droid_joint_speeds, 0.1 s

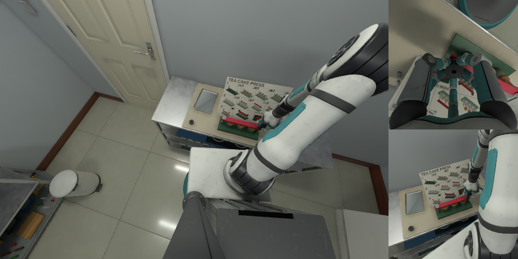R joints 36 30 125 0 25 -88, 397 -249 149, 0 0 -100, 62 79 0, 32, tips 0 -22 146, 23 -8 146, 15 21 146, -14 20 146, -22 -6 146. Torso joints 797. Base. Camera 1 189 920, 40 2 -92, 6 -100 0

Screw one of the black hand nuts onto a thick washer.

[-0.01, 0.00, -0.01, -0.01, 0.00, 2.03, 0.89, 0.000, 0.000, 0.000, 0.000, 0.000, 0.000, 0.000, 0.000, 0.000, 0.000, 0.000, 0.000, 0.000, 0.000, 0.000, 0.000, 0.000, 0.000, 0.00]
